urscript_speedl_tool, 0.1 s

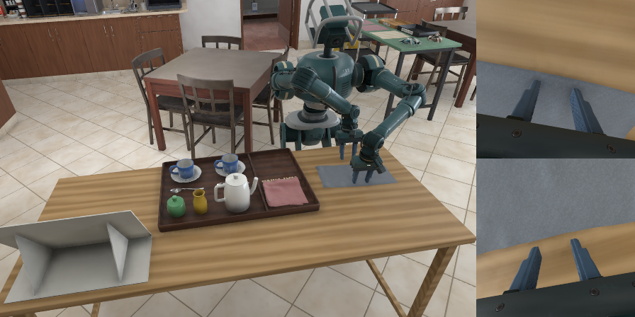R 472 827 1220, 3 97 -22, -100 2 -6, 43. L 484 844 1064, -1 99 12, -100 0 -6, 44. Base. Camera 863, -2 56 83, 100 4 0

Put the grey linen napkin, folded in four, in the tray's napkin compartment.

speedl(in_tool([0.000, 0.000, 0.000, 0.00, 0.00, 0.00]), a=5) # right
rq_move(155) # right
speedl(in_tool([0.004, 0.005, 0.024, 0.00, 0.00, 0.00]), a=5) # left
rq_move(153) # left
set_base([0.000, 0.000, 0.00])
